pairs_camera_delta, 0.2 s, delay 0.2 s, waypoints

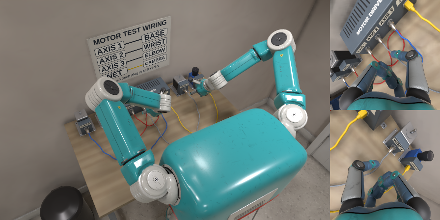R 166 -100 1308, -34 16 93, 83 -41 38, 36, tips 0 -26 122, -17 0 77, 0 23 123, 11 0 99. L -71 0 1218, -29 12 95, 88 -35 32, 36, tips 0 25 122, -18 0 77, 0 -24 123, 11 0 98. Base. Camera 1048, 2 -65 -76

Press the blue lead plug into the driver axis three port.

R: position x=+0 y=+0 z=+0 grip=+1 thumb thumb_x=+0 thumb_y=+0 thumb_z=+0 index index_x=+0 index_y=+0 index_z=+2 middle middle_x=+0 middle_y=+1 middle_z=-1 ring ring_x=+4 ring_y=+0 ring_z=-7 | L: position x=+14 y=-23 z=+37 grip=+1 thumb thumb_x=+0 thumb_y=+0 thumb_z=+0 index index_x=+0 index_y=+0 index_z=+2 middle middle_x=+0 middle_y=-1 middle_z=-1 ring ring_x=+5 ring_y=+0 ring_z=-6 | base forward=+0 left=+0 turn_left=+0.0
